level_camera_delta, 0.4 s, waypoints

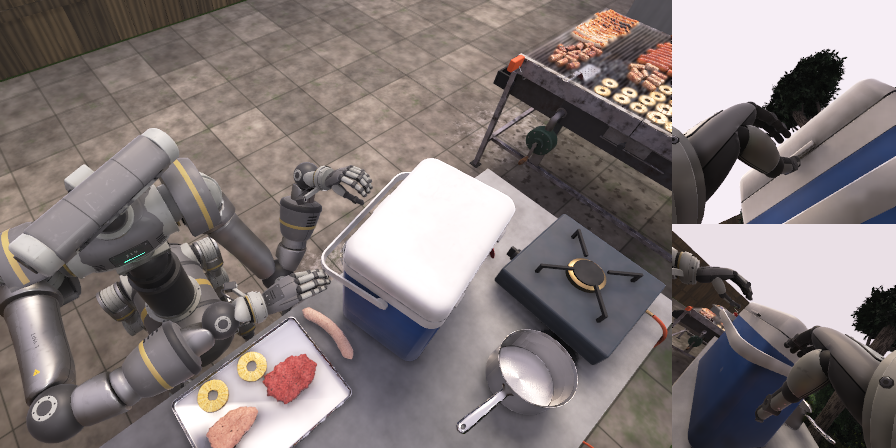R -39 808 405, 65 68 33, 61 -73 30, 81, tips 13 -10 103, 18 89 104, 3 90 105, -11 90 102, -24 88 86. L 83 752 624, 78 17 -61, -14 98 10, 28, tips 13 -19 104, 18 -59 106, 4 -60 105, -10 -60 102, -23 -62 92. Camera 1047, 2 81 58, 100 -3 0

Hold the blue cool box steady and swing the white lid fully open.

R503503502499498498500 L501497492500500500501t500500500m500500500r500500500l500500500
